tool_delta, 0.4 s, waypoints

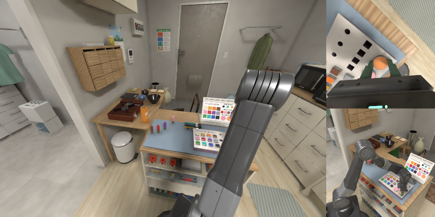R 472 580 463, -1 100 0, 56 0 -83, 42. Base. Camera 639, 0 52 85, 100 0 0

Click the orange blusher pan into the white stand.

R500500510500500500490 B500500500
